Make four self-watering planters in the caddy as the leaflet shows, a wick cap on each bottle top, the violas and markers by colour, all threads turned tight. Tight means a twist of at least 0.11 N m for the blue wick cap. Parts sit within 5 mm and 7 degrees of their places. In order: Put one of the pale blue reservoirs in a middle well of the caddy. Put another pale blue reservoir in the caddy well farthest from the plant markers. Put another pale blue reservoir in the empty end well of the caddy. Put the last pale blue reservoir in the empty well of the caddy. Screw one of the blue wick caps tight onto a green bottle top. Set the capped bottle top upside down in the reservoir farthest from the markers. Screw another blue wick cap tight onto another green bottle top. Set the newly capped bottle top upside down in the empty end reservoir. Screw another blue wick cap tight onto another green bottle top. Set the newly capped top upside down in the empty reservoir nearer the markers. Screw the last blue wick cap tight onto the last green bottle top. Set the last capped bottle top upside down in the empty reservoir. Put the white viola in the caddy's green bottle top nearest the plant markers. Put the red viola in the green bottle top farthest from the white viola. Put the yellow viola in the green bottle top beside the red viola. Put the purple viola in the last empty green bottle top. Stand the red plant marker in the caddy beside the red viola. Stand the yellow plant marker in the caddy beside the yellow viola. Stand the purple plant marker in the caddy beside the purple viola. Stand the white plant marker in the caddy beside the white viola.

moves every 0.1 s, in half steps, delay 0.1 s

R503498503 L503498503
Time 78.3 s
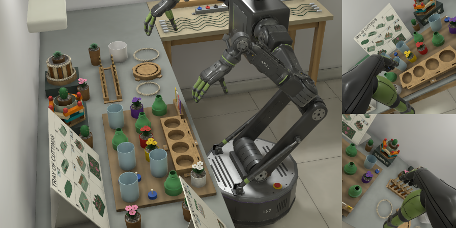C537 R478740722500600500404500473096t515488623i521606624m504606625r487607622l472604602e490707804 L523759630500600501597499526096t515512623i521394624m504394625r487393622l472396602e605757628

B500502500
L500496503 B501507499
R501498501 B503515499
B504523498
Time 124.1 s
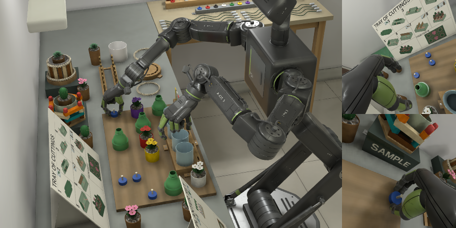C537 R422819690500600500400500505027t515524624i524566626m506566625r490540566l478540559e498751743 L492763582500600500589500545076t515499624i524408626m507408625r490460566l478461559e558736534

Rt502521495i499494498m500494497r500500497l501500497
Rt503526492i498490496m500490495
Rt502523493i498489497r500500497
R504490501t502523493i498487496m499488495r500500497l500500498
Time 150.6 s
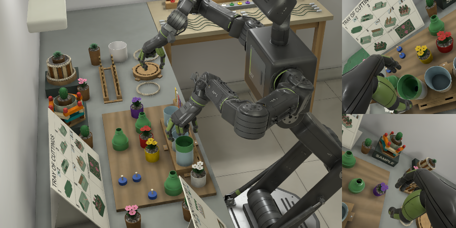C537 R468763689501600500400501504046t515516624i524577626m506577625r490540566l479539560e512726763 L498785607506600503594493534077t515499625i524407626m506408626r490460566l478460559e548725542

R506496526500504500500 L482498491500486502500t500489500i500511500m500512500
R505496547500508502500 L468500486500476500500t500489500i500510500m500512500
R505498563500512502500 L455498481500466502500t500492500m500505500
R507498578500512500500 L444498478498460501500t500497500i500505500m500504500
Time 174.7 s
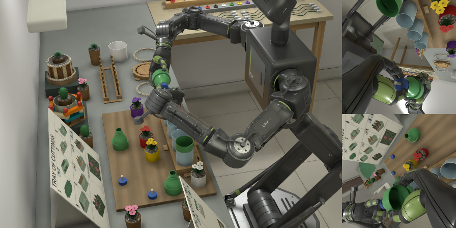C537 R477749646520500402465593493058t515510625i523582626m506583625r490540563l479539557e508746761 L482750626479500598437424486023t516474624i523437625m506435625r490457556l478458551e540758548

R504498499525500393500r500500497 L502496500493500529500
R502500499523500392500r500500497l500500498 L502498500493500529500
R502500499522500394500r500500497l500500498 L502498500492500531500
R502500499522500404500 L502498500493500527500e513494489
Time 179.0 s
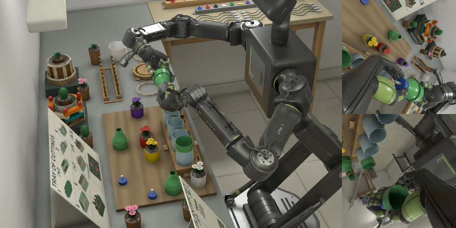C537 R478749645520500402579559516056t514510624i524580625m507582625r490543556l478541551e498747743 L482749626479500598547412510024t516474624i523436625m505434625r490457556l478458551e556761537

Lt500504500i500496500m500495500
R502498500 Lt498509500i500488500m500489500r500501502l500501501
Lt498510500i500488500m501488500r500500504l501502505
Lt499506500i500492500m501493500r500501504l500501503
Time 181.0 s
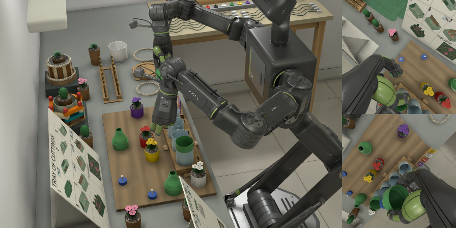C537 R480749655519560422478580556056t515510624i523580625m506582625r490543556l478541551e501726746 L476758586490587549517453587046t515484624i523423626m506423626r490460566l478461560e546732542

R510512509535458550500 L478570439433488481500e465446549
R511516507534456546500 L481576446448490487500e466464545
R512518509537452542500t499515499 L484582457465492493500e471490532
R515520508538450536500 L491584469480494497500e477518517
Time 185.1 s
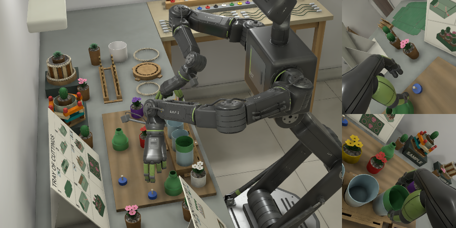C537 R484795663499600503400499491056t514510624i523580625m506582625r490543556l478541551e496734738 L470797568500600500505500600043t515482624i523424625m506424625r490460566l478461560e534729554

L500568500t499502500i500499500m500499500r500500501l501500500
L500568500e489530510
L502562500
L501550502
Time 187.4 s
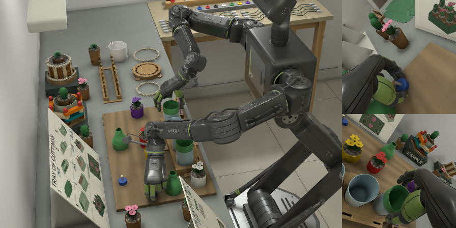C537 R485795663499600503400499491077t515501625i524593626m506593625r490541564l479539558e496734738 L469821568500600500505500600029t515477624i524434625m506433625r490460566l479461559e530741557

hold
Lm500509497r500500497
R501490502 L502492500t500485496i499508498r500500497l501499498
R501476502 L504480501t500484496l501499498
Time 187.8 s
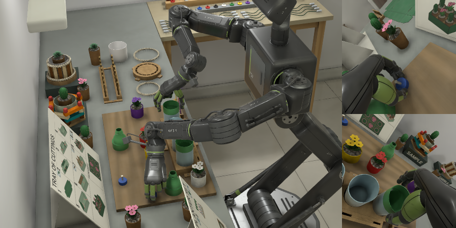C537 R485795663499600503400499491076t515501625i524593626m506593625r490540566l479539560e496734738 L469821568500600500505500600024t516474624i524435625m506434625r490460563l479461557e530741557

R496452507 L507460504r500500497l501499498
R491430518498502500500 L511440505m500510497r500500497l500500498
R484414529498504500500 L515426506502500500500t501482495i498508497l500500498e513458489
R478406538500506500500 L522420510r500499497l500500498
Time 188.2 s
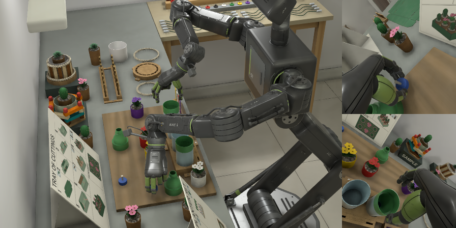C537 R483783666499600502400499492076t515501625i524592626m506593625r490540566l479539560e498729742 L470811569500600500505500600024t515474624i524435625m507434625r490460560l479460554e532737555

R469412548498506500500 L533428515t501481495m499510496l500499498
R465426557498508500500 L546448522t502480494i499509498m499511496
R461446564498508500500 L555470526t502478493i499510497m499512495r499499499
R456468569498510500500 L559490527l500499499
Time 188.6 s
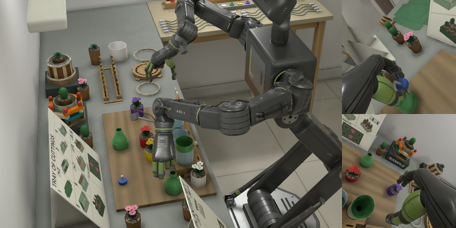C537 R476766677499600501400499498076t515501625i524592626m506593625r490540566l479539560e506723752 L478798572499600500505500600024t515474624i524435625m506434625r490459557l479459552e536729551

R461486564499510498500 L550502523r500499499e513494489
R472494547500506500500 L533508517r500498499e505494497
R483498527 L516506508e500500500
R493498511500502500500 L508502502
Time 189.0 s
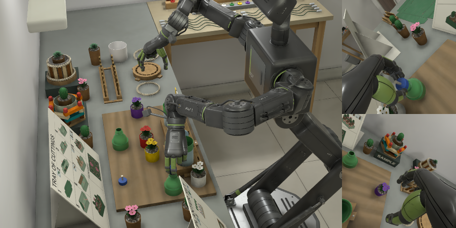C537 R469763689500600500400500503076t515501625i524592626m506593625r490540566l479539560e512725762 L487798577499600500505500600023t515473624i524436625m506434625r490458556l478458551e539727549

R502498500500502500500
hold
hold
R502498500
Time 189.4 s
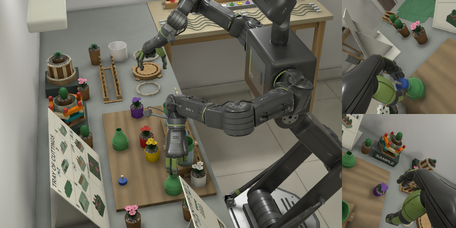C537 R468763689500600500400500504076t515501625i524592626m506593625r490540566l479539560e513725763 L488798577500600500505500600023t515473624i524436625m506434625r490457556l478458551e539728549

hold
L499502498
L500504494
L501506496
L502508499
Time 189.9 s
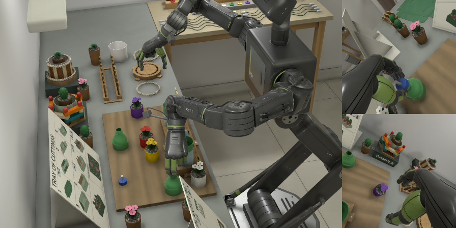C537 R468763690500600500400500504076t515501625i524592626m506593625r490540566l479539560e513725763 L487799576500600500505500600023t515473624i524436625m506434625r490457556l478458551e539728549

L502508500
L502506500
L502504499t500478493
hold
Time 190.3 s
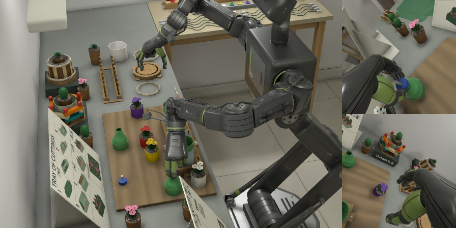C537 R468763690500600500400500504076t515501625i524592626m506593625r490540566l479539560e513725763 L487801576500600500505500600023t515473624i524436625m506434625r490457556l478458551e539729549

hold
hold
hold
L502502500
L502506500
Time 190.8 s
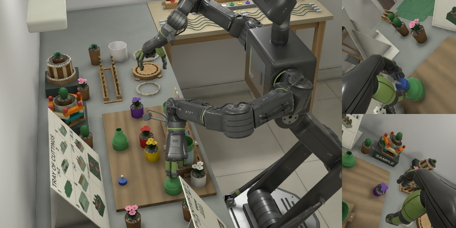C537 R468763690500600500400500504076t515501625i524592626m506593625r490540566l479539560e513725763 L487802576500600500505500600023t514473624i524436625m506434625r490457556l478458551e539729549

L502510500
L502510499500504500500
L502510499500532498500
L502510500500570498500
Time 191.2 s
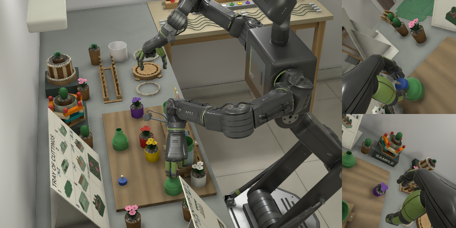C537 R468763690500600500400500504076t515501625i524592626m506593625r490540566l479539560e513725763 L487802576499600500506500600023t514473624i524436624m506434625r490457556l478458551e539730549

L504508501500590500500
L504508501500596500500
L504510501500596500500
L506510501500596500500
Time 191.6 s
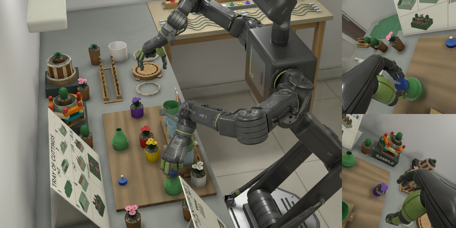C537 R468763690500600500400500504076t515501625i524592626m506593625r490540566l479539560e513725763 L487802576500600500553500585023t514474624i524436624m506434625r490457556l478458551e549730540

L506510500500596500500t503478493
L508510500498596500500
L508510500498590500500
L506510500500556500500
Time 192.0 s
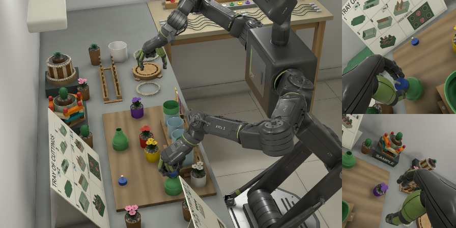C537 R468763690500600500400500504076t515501625i524592626m506593625r490540566l479539560e513725763 L487803577500600500598500520023t515473624i524436624m506435624r490457556l478458551e566732531

L504508499
L504508499500504500500
hold
hold
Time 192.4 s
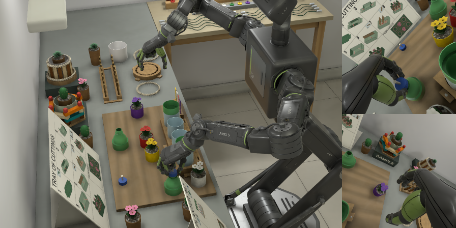C537 R468763690500600500400500504076t515501625i524592626m506593625r490540566l479539560e513725763 L488803577500600500600500495023t515473624i524436624m505435624r490457556l478458551e570733529

Rt500495500i500505500m500505500 L504492499e502488500
R502496499 L504472499502498499500
L501444502502488500500
R504496501 L503420505504472501500
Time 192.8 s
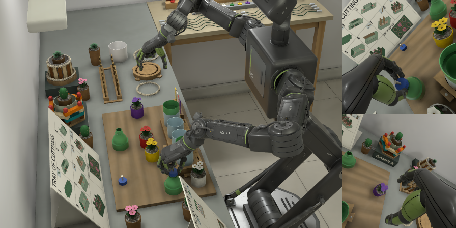C537 R468763689500600500400500504084t515497625i524597626m506596625r490540566l479539560e512725763 L488800576500600501600500496023t515473624i524436624m506434625r490457556l478458551e571731529

L501412513513452499500
L499416522521436497500e477456517
L497422530530428495500e470454521
L495428538539426493500t500478493e470460521
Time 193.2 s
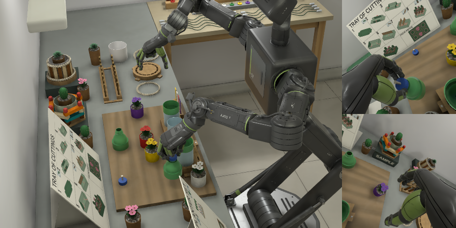C537 R468763689500600500400500504086t515496625i524598626m506597625r490540566l479539560e513725763 L488783579499600510596498529023t515473624i524436624m506434625r490457556l478458551e570725531

L496432542546426489500e470466521
R502496499 L497434545551428486500e472468522
R504492493494500499500 L495434544552432480500e474470522
R506484483484500496500 L495436544554434474500e471474524
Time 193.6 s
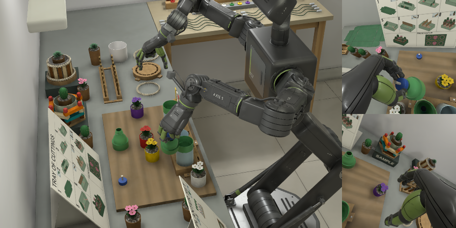C537 R468763689500600500400500504086t515496625i524598626m506597625r490540566l479539560e512725763 L486768589494592540565474571023t514473624i524436624m506434625r490457556l478458551e564717536

R509474471468498494500 L497438547555438469500e471480524
R511466464453498490500 L497444547557442463500e472486522
R512462462435498486500 L497458547558448459500
R510462459423498485500e536534544 L496472549559452455500
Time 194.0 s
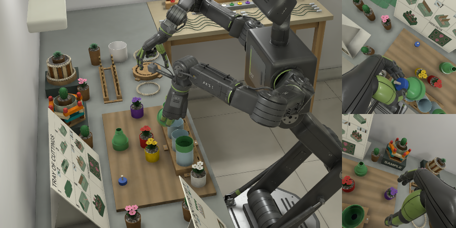C537 R470758682505597478400506502086t515496625i524598626m506597625r490540566l479539560e514727765 L485754600487571569517433572023t514473624i524436624m506434625r490457556l478458551e558712541

R511468457419500484500e540536545 L496486549560458449500
R513474456418500482500 L496496549561464445500
R513486456416498483500 L497504547562470443500
R514498454418498483500 L497506547562476443500
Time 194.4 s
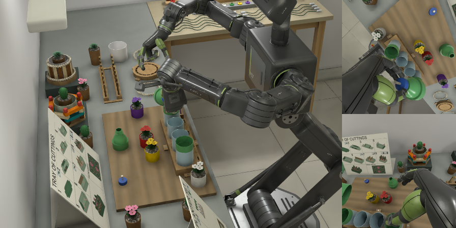C537 R472750671516568428402516494086t515496625i524598626m506597625r490540566l479539560e522735774 L484750612483542589467412535023t514473624i524436624m506434625r490457556l478458551e551716543

R513504456423500485500 L497508547559484445500
R512508460432502485500 L498506543554488448500
R512508470449500489500 L499504531543492461500e479568503
R509504480467500494500 L501502521529496476500e481560503
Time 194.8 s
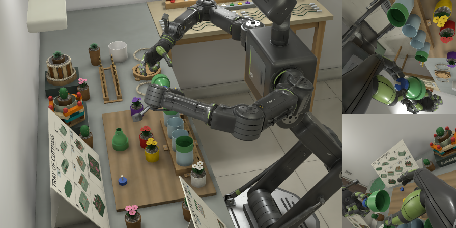C537 R474749661521516403404520483086t515496625i524598626m506597625r490540566l479539560e526745777 L482750622480510598429430493023t514473624i524436624m506434625r490457556l478458551e544729544

R507500489484500498500 L504500509514500487500e489536503
Le495512503
hold
R502498499500500500500 L502496500
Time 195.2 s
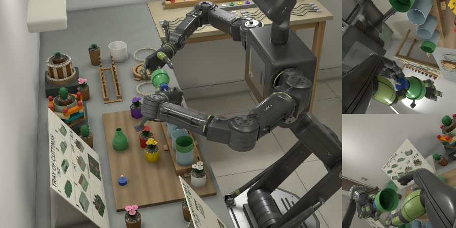C537 R475749658521500402404520479086t515496625i524598626m506597625r490540566l479539560e525747776 L482750625479500598421441483023t514473624i524436624m506434625r490457556l478458551e542737544

hold
R502498499
hold
Rt500504500i500496500m500495500
R503498488
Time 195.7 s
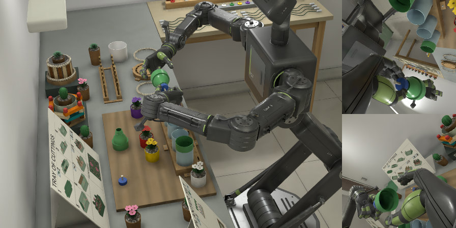C537 R475749658521500402404520479086t515496625i524598626m506597625r490540566l479539560e525747776 L482750625479500598421441483023t514473624i524436624m506434625r490457556l478458551e542737545

R504498474498498500500t500504500i500496500m500495500
R506500458t500504500i500496500m500495500
R509500449498498500500t500504500i500496500m500495500
R509498455498500500500i500496500m500495500
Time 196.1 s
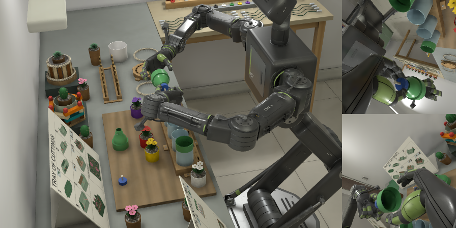C537 R475749653522499403405520478076t515501625i523593626m506592625r490540566l479539560e521751773 L482750625479500598421441483023t514473624i524436624m506434625r490457556l478458551e542737545

R510496468t500503500i500496500m500495500
R508496484t500504500i500496500m500495500
Ri500496500m500495500
Rt500504500i500496500m500495500
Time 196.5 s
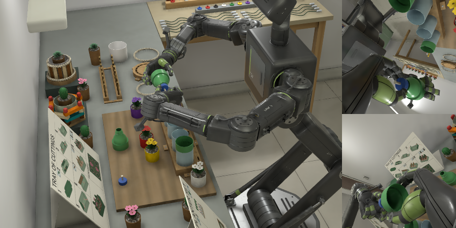C537 R476749646522498403405520478066t515505625i523587626m506585625r490540566l479539560e517758768 L482750625479500598421441483023t514473624i524436624m506434625r490457556l478458551e542737544

Rt500504500i500496500m500499500
Rt500499500i500496500
R502498499i500496500
Rt500505500i500499500m500496499
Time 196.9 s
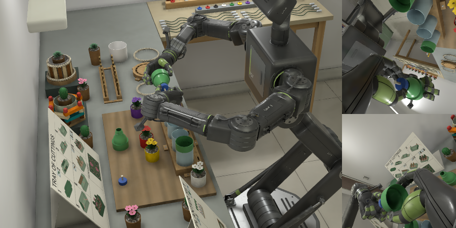C537 R476749646522498402405520478062t515506625i524583626m506584626r490540566l479539560e516758768 L482750625479500598421441483023t514473624i524436624m506434625r490457556l478458551e542737544

Rt501513500i500497500m500494499r500500497l500500498
Rt501519499i500495500m500492499
Rt501516499i499494500r500500497l501500497
Rt500516498i499492499m500490498r500500497l501501497
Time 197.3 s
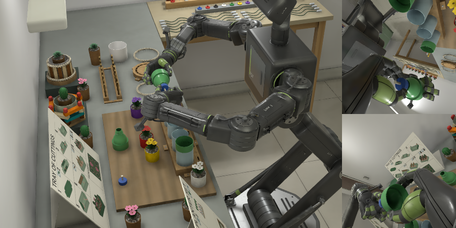C537 R476749646522498403405520478058t515509625i524583626m506583625r490540563l479539558e516758767 L482750625479500598421441483023t514473624i524436624m506434625r490457556l478458551e542737544

Ri499491499r500500497
Rr500500497l500500498
Rt501515499r500500497l500500498
hold
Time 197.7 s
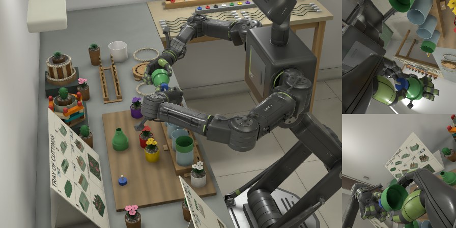C537 R476749646522498403405520478057t515510624i523581625m506581625r490540560l479540555e516758767 L482750625479500598421441483023t514473624i524436624m506434625r490457556l478458551e542737544

R502498499i500493500r500501497l500501498
hold
hold
R502498499510502461500r499501499l500501498 L502498500492500541500
R502498499521504423500 L500498502482498580500
